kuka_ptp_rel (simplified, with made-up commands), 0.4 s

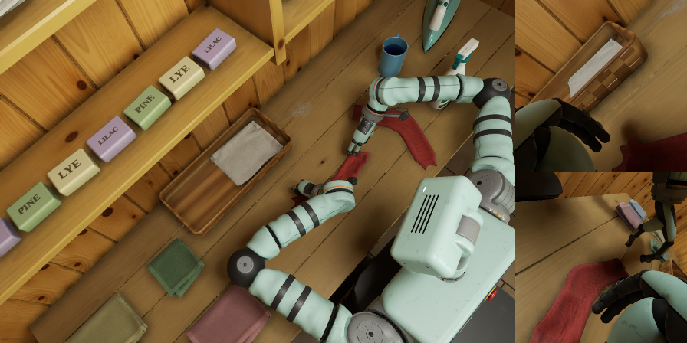R joints 62 78 -40 113 139 -83 -23, 449 -209 920, 0 0 -100, -3 100 0, 36, tips 13 15 104, 18 64 105, 3 64 105. L joints 101 40 -75 123 102 -125 154, 457 20 920, 0 0 -100, -99 -15 0, 36, tips 13 -15 104, 18 -64 105, 3 -64 105. Torso joints 169. Base. Camera 183 319 2059, 36 -20 -91, -70 -70 -12

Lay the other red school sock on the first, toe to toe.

R: PTP_REL {A1 2.59, A2 1.77, A3 -0.71, A4 2.82, A5 -8.07, A6 6.88, A7 13.47}
R: GRIP(36.0)
L: PTP_REL {A1 -2.06, A2 0.58, A3 5.35, A4 3.17, A5 -2.24, A6 2.40, A7 -11.82}
L: GRIP(36.4)
SET_torso({t1 -0.8})
